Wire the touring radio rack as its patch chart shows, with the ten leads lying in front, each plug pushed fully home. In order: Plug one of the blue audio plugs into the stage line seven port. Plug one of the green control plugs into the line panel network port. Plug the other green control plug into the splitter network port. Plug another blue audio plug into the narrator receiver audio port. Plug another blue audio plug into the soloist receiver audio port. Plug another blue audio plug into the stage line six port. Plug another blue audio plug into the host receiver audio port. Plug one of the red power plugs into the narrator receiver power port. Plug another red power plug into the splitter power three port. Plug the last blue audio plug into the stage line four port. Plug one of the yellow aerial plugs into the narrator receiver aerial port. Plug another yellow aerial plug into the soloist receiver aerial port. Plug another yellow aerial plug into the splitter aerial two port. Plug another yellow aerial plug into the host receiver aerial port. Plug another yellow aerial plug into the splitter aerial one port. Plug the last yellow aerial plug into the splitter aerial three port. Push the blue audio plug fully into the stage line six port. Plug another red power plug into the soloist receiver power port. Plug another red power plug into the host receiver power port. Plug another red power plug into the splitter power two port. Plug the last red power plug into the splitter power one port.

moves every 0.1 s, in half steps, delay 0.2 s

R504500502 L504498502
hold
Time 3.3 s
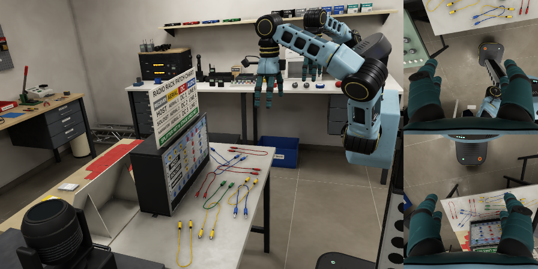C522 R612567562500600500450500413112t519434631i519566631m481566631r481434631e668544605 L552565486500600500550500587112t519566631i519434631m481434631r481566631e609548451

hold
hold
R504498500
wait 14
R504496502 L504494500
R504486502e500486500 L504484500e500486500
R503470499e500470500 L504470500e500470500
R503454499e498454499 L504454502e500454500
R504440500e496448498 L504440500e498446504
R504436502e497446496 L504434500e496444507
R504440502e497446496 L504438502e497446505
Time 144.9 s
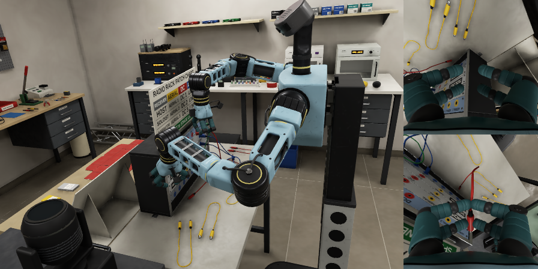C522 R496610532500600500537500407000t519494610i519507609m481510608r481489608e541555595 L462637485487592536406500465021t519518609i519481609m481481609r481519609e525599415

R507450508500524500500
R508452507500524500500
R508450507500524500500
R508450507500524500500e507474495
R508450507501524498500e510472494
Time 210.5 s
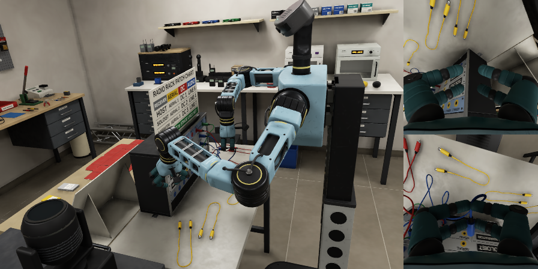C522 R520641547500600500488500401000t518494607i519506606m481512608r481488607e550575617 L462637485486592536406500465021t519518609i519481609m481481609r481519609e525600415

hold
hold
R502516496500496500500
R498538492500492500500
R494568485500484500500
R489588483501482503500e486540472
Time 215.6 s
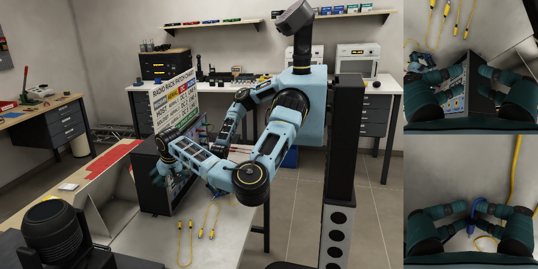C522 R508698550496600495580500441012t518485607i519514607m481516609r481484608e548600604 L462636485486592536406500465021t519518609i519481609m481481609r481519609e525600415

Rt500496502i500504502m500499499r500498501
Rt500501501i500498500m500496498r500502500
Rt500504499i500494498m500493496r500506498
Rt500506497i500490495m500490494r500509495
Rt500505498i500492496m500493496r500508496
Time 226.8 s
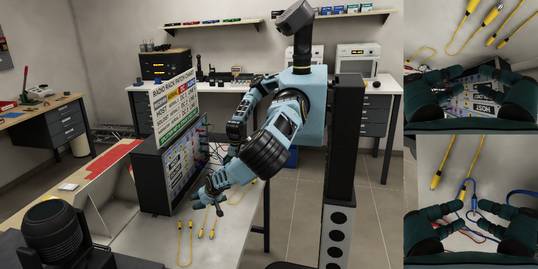C522 R531683577500600499400500503020t519482609i519518609m481518609r481482609e572595633 L492665492477577560407500464021t519518609i519481609m481481609r481519609e532574405

R494566494
R499542497
R503526499
R503516499
R502512501
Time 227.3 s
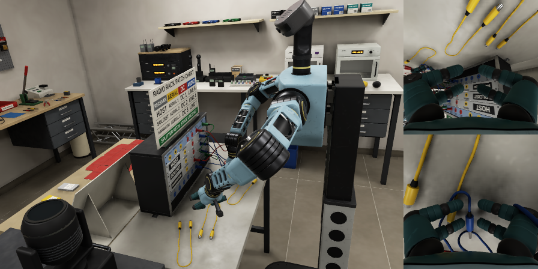C522 R529696576499600497400500503020t519482609i519518609m481518609r481482609e570601628 L492665492477577560407500464021t519518609i519481609m481481609r481519609e532574405

R502510501
R502510501r500499501
Rt500498502
hold
Rt500497503
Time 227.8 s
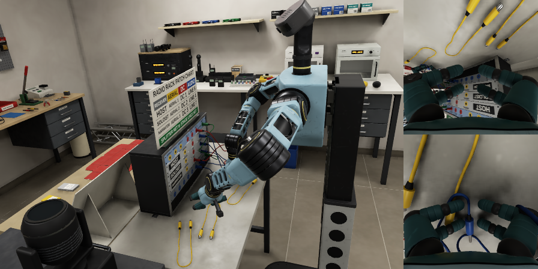C522 R528697575500600497400500503019t519483608i519518609m481518609r481483608e569602628 L492665492477576560407500464021t519518609i519481609m481481609r481519609e532574405

hold
R506506501t500497503r500498502
hold
Rt500497503r500498502
hold
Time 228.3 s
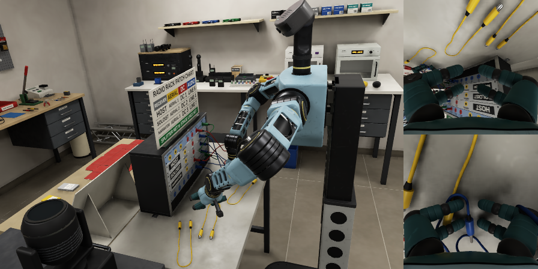C522 R528698575499600497400500503020t519482609i519518609m481518609r481482609e569602628 L492665492477576560407500464021t519518609i519481609m481481609r481519609e532574405

Rr500498502
Rt500505500i500495500m500495500r500504501
hold
Rt500506499i500495500r500504500
Rt500505500i500495500m500500501r500502501
Rt500505500i500495500r500499501
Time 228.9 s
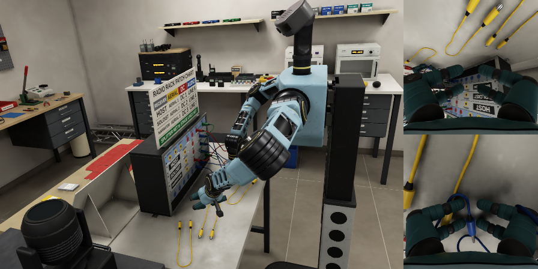C522 R529698575499600497400499503012t519486609i519515609m481515609r481485608e569602628 L492665492477576560407500464021t519518609i519481609m481481609r481519609e532574405

Rt500505500i500495500
Rt500505500i500495500
Rt500505500i500495500
Ri500495500
Rt500505496i500492494m500492496r500508496
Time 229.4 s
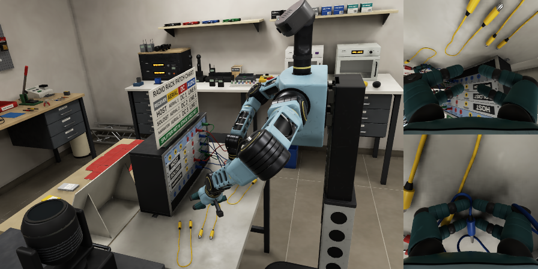C522 R529698575499600497400499503001t519492610i519510610m481515609r481485608e570602628 L492665492477576560407500464021t519518609i519481609m481481609r481519609e532574405

Rt500510490i500484486m500484488r500516489
Rt500514486i500479479m500479482r500520482
R504498502i500480481m500481483r500518484
R504486500t500513488
R504470500t500511490i500483484
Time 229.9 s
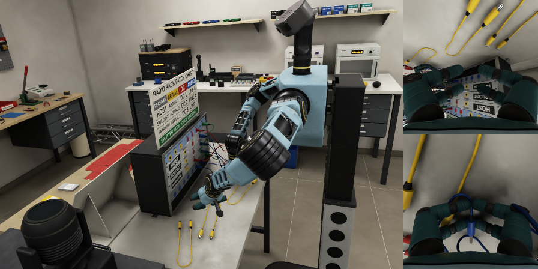C522 R529698575499600497400499503000t519494608i519507608m481512608r481488607e570602628 L492665492477577560407500464021t519518609i519481609m481481609r481519609e532574405

R507454499
R518454492503496499500
R538462480505492498500
R556468464507482499500e496492500
R566466454504474500500e492490498
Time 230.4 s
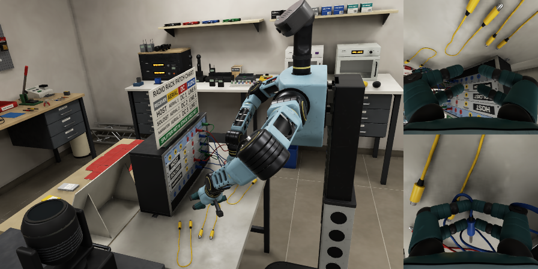C522 R530691575499600497400499502000t519495607i519506607m481512608r481488607e571599630 L492665492477576560407500464021t519518609i519481609m481481609r481519609e532574405

R557462445503460499500
R540462440501448498500
R514460432500436500500
R496456427500424500500
R475460425500414500500
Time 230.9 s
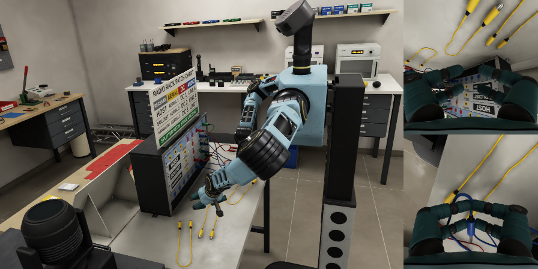C522 R541683564499600500403499476000t519495607i519506607m481512608r481488607e566597628 L492665492477577560407500464021t519518609i519481609m481481609r481519609e532574405

R454468425501408498500
R438478434500412500500e431474435
R433488448498422499500
R422496464498434499500
R407506479500444500500
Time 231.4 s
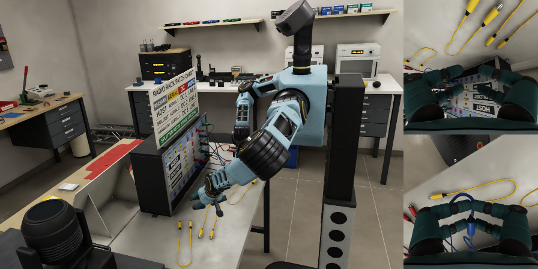C522 R533676549499600500436500423000t519495607i519506607m481512608r481488607e552592616 L492665492477577560407500464021t519518609i519481609m481481609r481519609e532574405

R397512496499456502500
R397514514500472504500
R399514531501488507500
R400514546501500510500e490502481
R409514546501506510500
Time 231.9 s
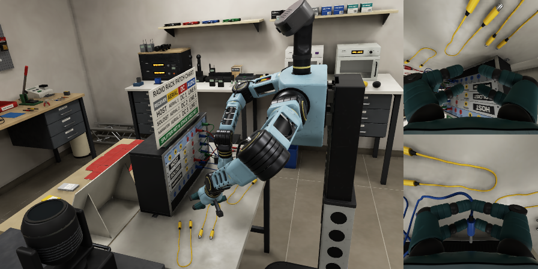C522 R512678546500600500466500406000t519495607i519506607m481512608r481488607e547592607 L492665492477577560407500464021t519518609i519481609m481481609r481519609e532575405

R427514538
R450512525
R469508515
R484504509
R493502508
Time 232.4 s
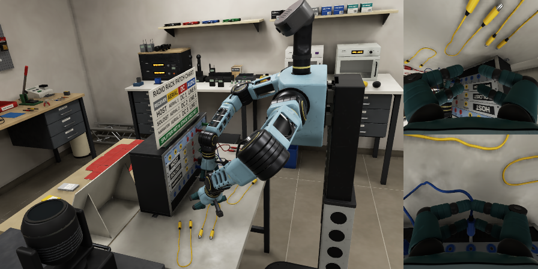C522 R495681553496600501464499407000t519495607i519506607m481512608r481488607e545594603 L492665492477577560407500464021t519518609i519481609m481481609r481519609e532574405

hold
R501500503
hold
hold
hold
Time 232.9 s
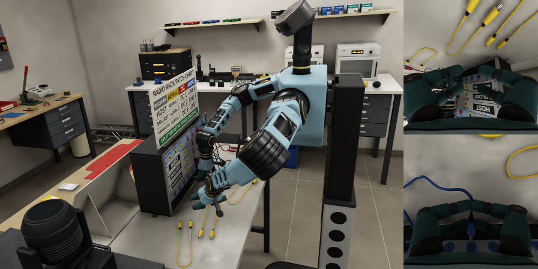C522 R494682554495600501464499407000t519495607i519506607m481512608r481488607e545594603 L492665492477576560407500464021t519518609i519481609m481481609r481519609e532574405

R493496505503498499500
R484494509
R481496510
R482498508
R485502508
R486504508
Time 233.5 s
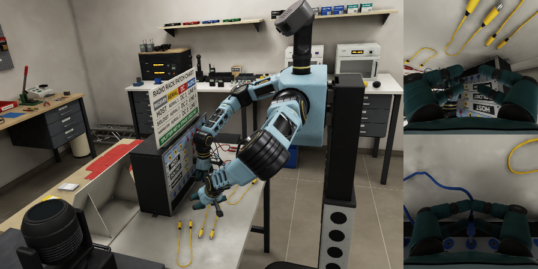C522 R490682556496600502465500406000t519495607i519506607m481512608r481488607e545594601 L492665492477577560407500464021t519518609i519481609m481481609r481519609e532574405

R489502508
R490500506
R488498505
R485498506
R481498510
